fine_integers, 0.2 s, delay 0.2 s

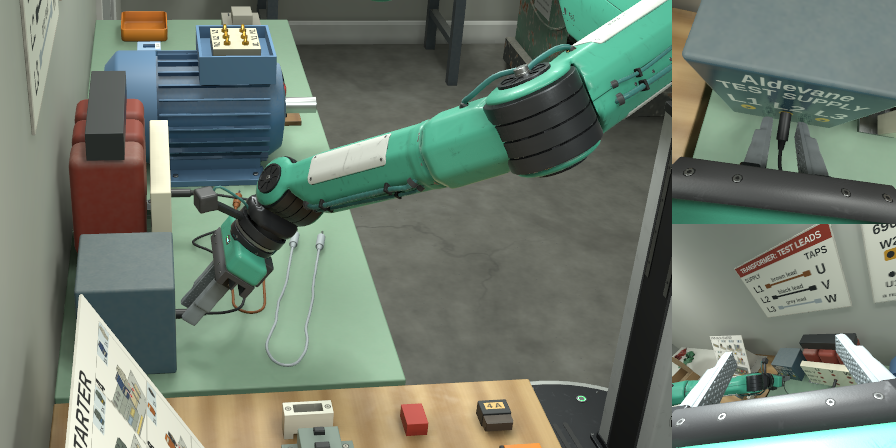R 506 -176 545, 83 51 -23, 44 -85 -31, 110. L 745 208 54, 61 -4 -79, -7 -100 -1, 26. Camera 876 1427 871, -22 -84 -49, -97 22 5
50635,-17637,54471,-21031,-2449,-15272,11000,74474,20789,5416,29577,-1021,10049,2556

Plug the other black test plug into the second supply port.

50620,-17627,54479,-21024,-2452,-15283,11000,70587,18655,9399,29044,-2999,9870,2556
